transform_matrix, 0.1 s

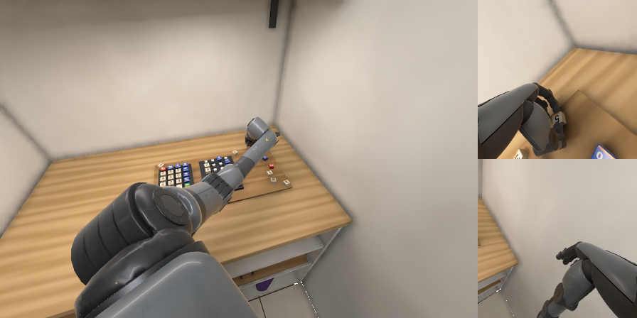R 449 -54 408, 0 1 -100, 100 -1 0, 96, tips 17 -13 122, 29 106 123, 6 107 125, -18 107 121. L 638 577 15, -1 0 -100, -54 -84 0, 7, tips 17 -28 107, 25 -61 108, 6 -44 75, -13 -40 66. Base. Head 50 42. Camera 104 64 607, 48 57 -67, 76 -65 0
right matrix: 0.011 1.000 0.001 0.449 1.000 -0.011 0.005 -0.054 0.005 0.001 -1.000 0.408; gripper: 0.096; thumb: 0.017 -0.013 0.122; index: 0.029 0.106 0.123; middle: 0.006 0.107 0.125; ring: -0.018 0.107 0.121
left matrix: 0.841 -0.541 -0.010 0.638 -0.541 -0.841 0.001 0.577 -0.009 0.004 -1.000 0.015; gripper: 0.007; thumb: 0.017 -0.028 0.107; index: 0.025 -0.061 0.108; middle: 0.006 -0.044 0.075; ring: -0.013 -0.040 0.066
base: 0.000 0.000 0.000
head: 0.868 0.730

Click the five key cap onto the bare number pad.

right matrix: 0.011 1.000 0.001 0.450 1.000 -0.011 0.005 -0.054 0.005 0.001 -1.000 0.408
left matrix: 0.841 -0.541 -0.009 0.638 -0.541 -0.841 0.001 0.577 -0.009 0.004 -1.000 0.022; gripper: 0.000; thumb: 0.020 -0.049 0.097; index: 0.024 -0.044 0.097; middle: 0.006 -0.044 0.072; ring: -0.013 -0.040 0.064
